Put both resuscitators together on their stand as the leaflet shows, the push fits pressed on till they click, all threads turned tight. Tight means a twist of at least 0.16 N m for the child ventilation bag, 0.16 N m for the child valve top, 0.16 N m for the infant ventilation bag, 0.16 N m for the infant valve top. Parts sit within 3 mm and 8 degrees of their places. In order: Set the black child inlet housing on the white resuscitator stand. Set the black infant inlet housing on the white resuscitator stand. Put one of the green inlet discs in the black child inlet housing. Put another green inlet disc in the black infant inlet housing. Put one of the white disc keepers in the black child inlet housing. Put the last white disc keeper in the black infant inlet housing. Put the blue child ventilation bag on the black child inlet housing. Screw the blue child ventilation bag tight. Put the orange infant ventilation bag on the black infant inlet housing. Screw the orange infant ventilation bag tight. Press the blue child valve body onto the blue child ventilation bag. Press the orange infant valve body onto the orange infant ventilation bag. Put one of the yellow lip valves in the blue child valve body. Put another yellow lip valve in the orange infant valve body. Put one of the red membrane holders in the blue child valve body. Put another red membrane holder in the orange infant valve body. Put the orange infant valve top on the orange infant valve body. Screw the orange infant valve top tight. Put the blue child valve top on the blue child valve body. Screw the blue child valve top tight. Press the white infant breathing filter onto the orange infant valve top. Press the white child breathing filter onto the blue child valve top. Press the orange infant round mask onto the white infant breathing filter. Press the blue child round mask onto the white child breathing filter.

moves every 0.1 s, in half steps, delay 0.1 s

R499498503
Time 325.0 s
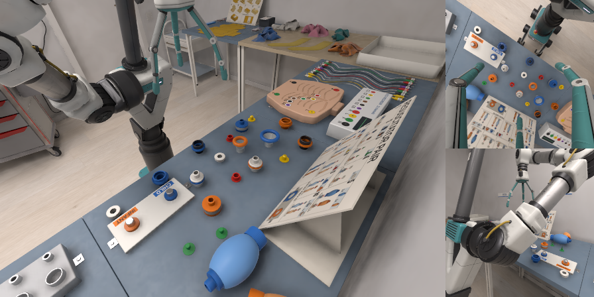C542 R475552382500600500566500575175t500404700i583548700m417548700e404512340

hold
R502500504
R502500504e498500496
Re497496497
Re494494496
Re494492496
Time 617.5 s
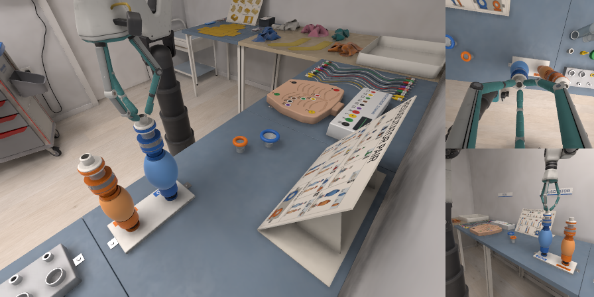C542 R453554347500600500408500460019t500483699i514508699m488508698e365495353

R547476543t500484500i514508500m485508501
R564502559t500482501i516510501m483510501
R577530571t500487501i513508501m486508501
R584550576
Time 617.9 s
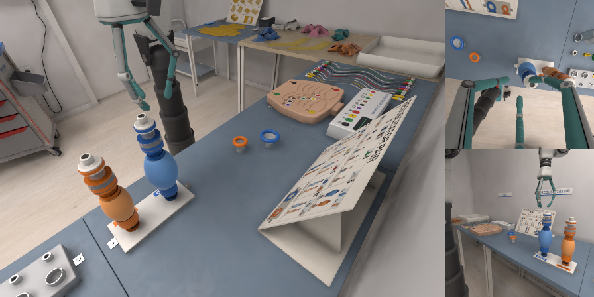C542 R461551354500600500409500459057t500463700i530517699m470517699e372494351

R586562580
R586566580e588526488
R583570579
R581572575
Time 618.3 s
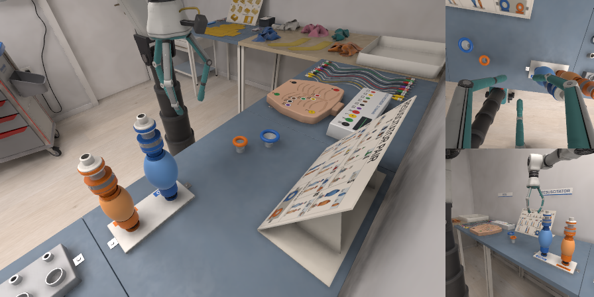C542 R475562367500600500409500459068t500460700i535520700m465520700e388499348

R580576573
R578580573
R577584571
R577586571
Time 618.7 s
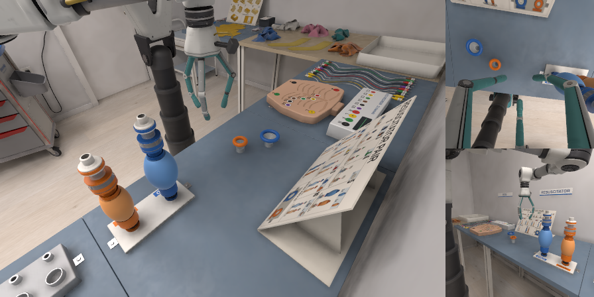C542 R489576379500600500409500459068t500460700i535520700m465520700e404505348

R573588568
R570592565
R564598559
R557604554
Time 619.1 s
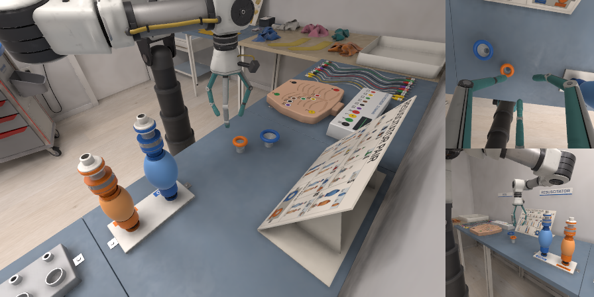C542 R501591390499600500409500459068t500460700i535520700m465520700e420513351

R545606544
R533602533
R519586519
R508566512
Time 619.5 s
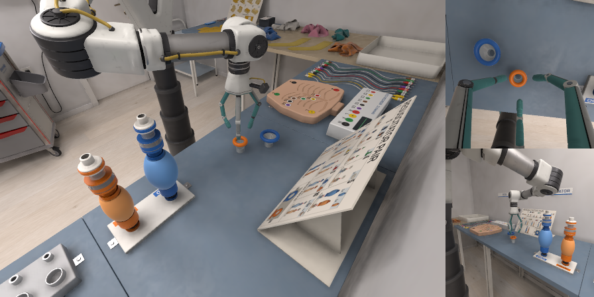C542 R509609397500600500409500459068t500460700i535520700m465520700e430523357

R503540505
hold
hold
hold
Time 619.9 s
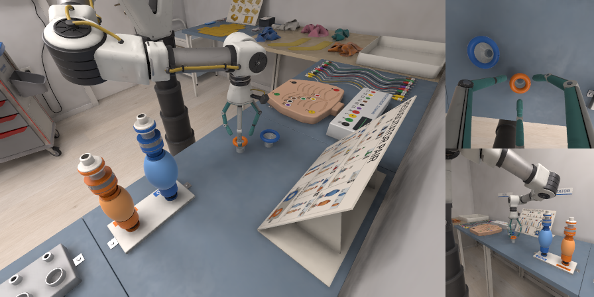C542 R509616397500600500409500459068t500460700i535520700m465520700e431527359

R499498503
hold
R499504503t500503499i497498499m503498499
R499516503t500508498i490495498m510494498
R498522501t500505500i496498500m504498500
R498522501t500504501i497498501m503498501
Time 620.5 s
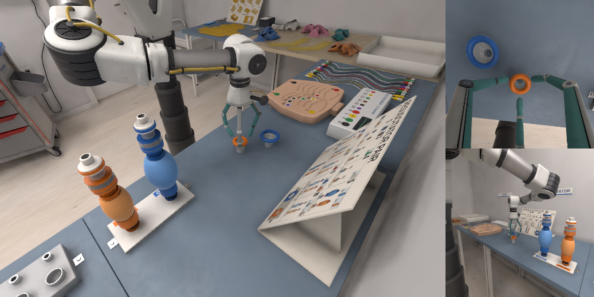C542 R509618397500600500409500459055t500465698i529517698m471517698e431528359

R499514503t500503501i497498501m503498501
Rt500505500m504498500
Rt500505500i495498500m504498500
R499500503t500504499i494497499m505497499
Rt500510497i486492496m514491496
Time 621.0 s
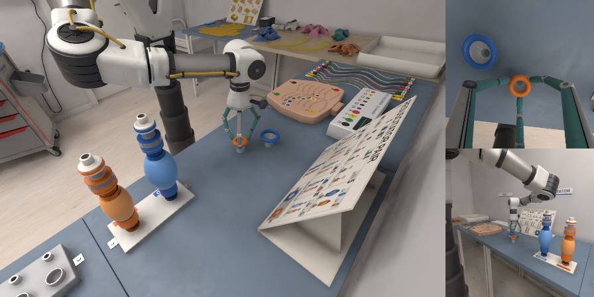C542 R509620397500600500409500459051t500469700i527516700m472516700e431529360

Rt500516495i479487493m522487493
Rt500517495i479487493m522487493
Rt500516496
R501486502
R501462502
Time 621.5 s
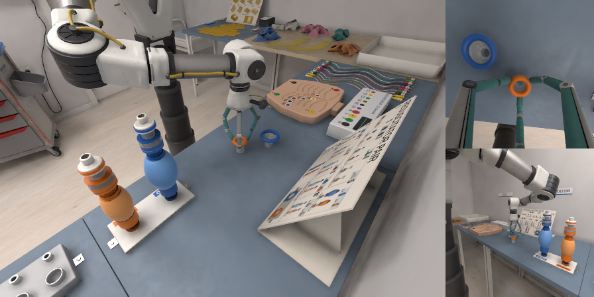C542 R509620397500600500409500459048t500470698i526515699m473516699e431529360

R499430498
R496400493
R491382482
R486372469
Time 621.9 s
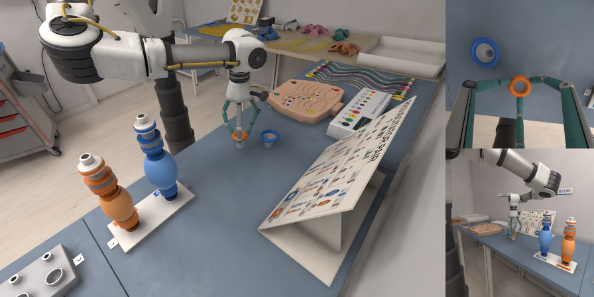C542 R509611397500600500409501459048t500470698i526515699m473516699e430525358

R479374455e467428470
R472378440e456430471
R465388428
R460398417
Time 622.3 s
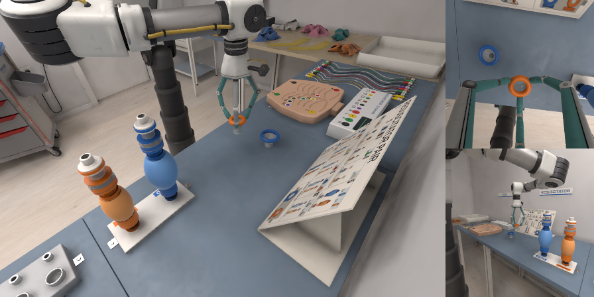C542 R506590389501600500409501459048t500470698i526515699m473516699e425514353

R453410407
R450418402
R444426399
R438432397
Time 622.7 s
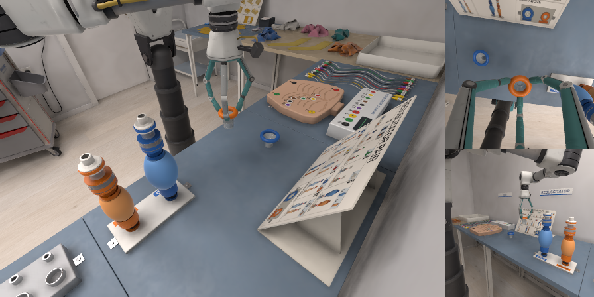C542 R499574374501600500409501459048t500470698i526515699m473516699e413505349

R430438399
R423444402
R414448407
R408450412
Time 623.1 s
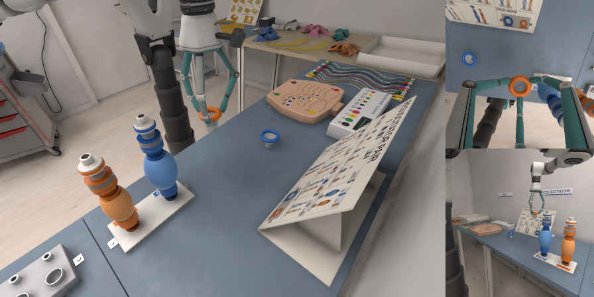C542 R488564356500600501409501459048t500470698i526515699m473516699e399500347

R398454420
R391456428t500515497i478488493
R386460435
R380462442
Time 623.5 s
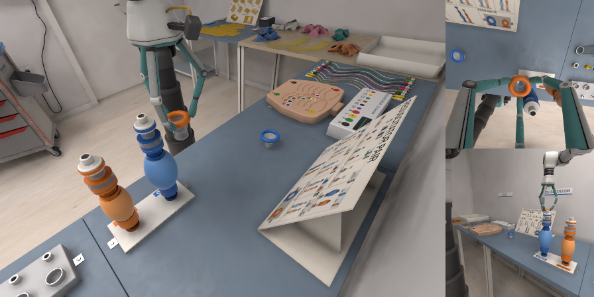C542 R471556341501600500409501459048t500470699i526515699m473516699e383496348

R379464448
R376466451
R377470457
R382474462
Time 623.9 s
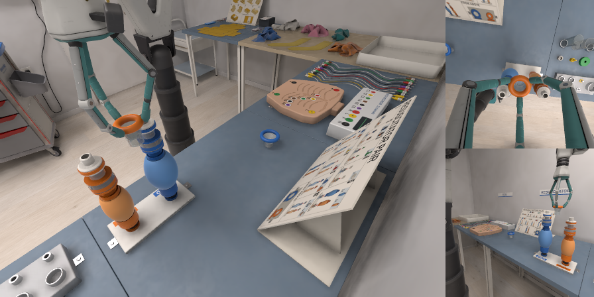C542 R451551330501600500409501459048t500470699i526516699m473516699e366494353

R400488471
R429506480
R459514490
R482512496499500503500
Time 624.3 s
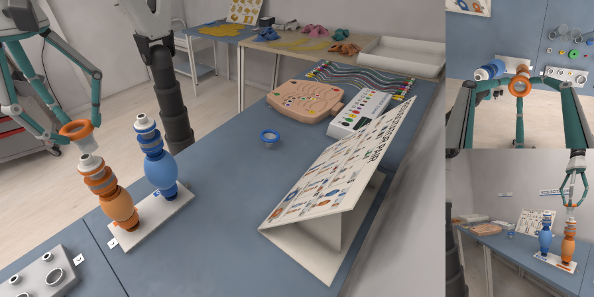C542 R433548324501600500409501459048t500470699i526516699m473516699e352493359

R494504501
hold
hold
hold
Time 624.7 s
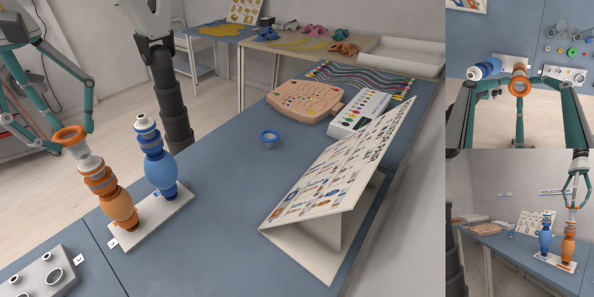C542 R430550323500600500409500459048t500470699i526516699m473516699e351493360

hold
R502500504
R504502503
R504506503
R501508502
R499510503t500515497i479487493m522488493
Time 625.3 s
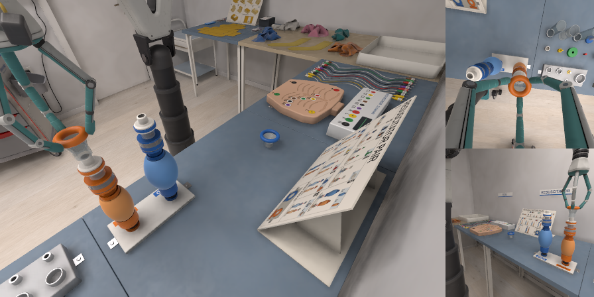C542 R431551323499600500409500459048t500470699i526516699m473516699e351493360

R499512503
R500512504
R500512504
R500512504
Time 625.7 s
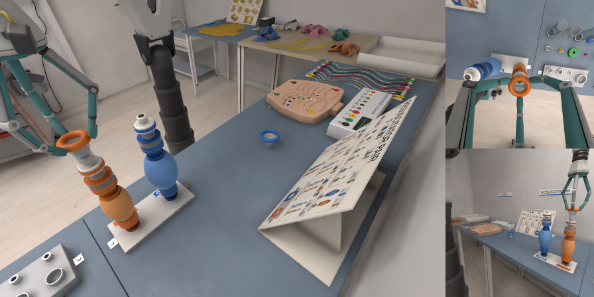C542 R431553323500600500409500459048t500470699i526515699m474516699e351493360

R499512503
R499512503
R501512502
R501516502
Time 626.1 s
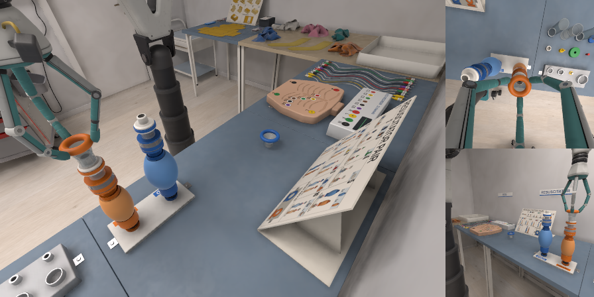C542 R431555323500600500409500459048t500470699i526515699m474516699e351493360

R501520502500500500500
R499524503
R498528501
R498532501t500516496m520488495
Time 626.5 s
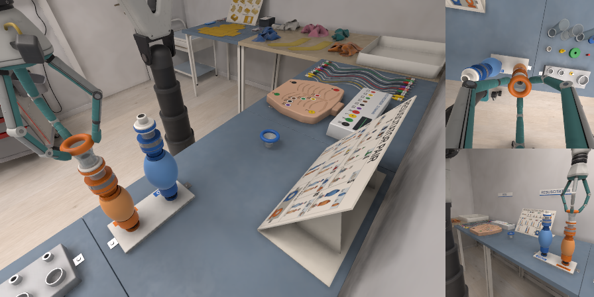C542 R431556323500600500409500459048t500470699i526515698m474516698e351494360

R500500500500500500500
R498498501
hold
hold
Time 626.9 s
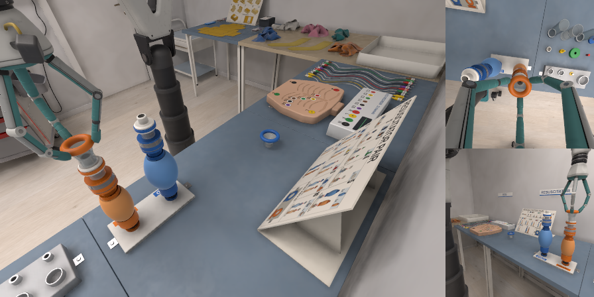C542 R431556323501600499409500459048t500470698i526515698m474516698e350494360

hold
hold
hold
R499498503501500502500
R499496503
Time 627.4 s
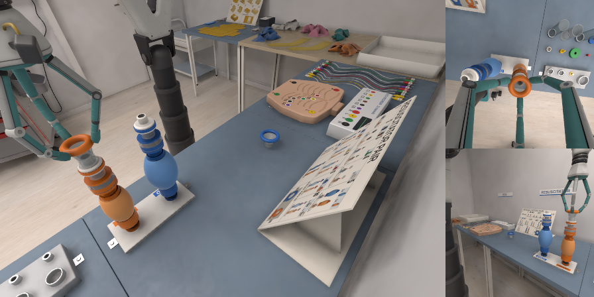C542 R431556323501600500409500459048t500470698i526515698m474516698e350494360

R499496503
hold
R500496504
hold
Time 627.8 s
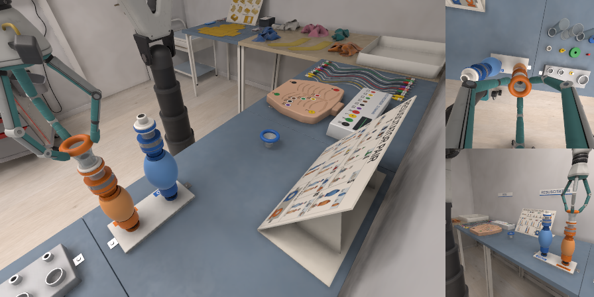C542 R431556323500600500409500459048t500470698i526515698m474516699e351494360

hold
R500494504
R500492504
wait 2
Rt500512498i484491496m516490496
Rt500504499i495497499m506497499
R499494503500502500500t500499500i501500500m499500500
R500492504t500499500i501501500m499501500
R504476507t500499500i501501500m498501500
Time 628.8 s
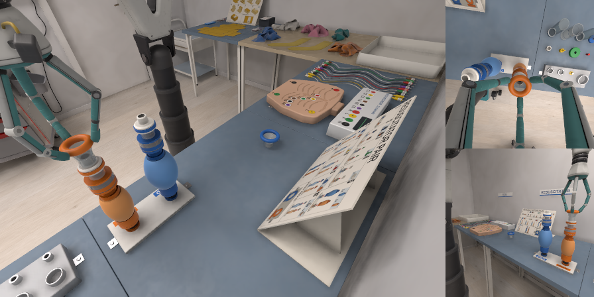C542 R431555323500600500409500460050t500469699i528516699m473517699e351494360

R511462512t500501500i499500500m500500499
R532460527t500497500i502501500m498501500
R555468541500498500500t500491500i508504500m492504500
R578482561t500485500i513507500m487507500
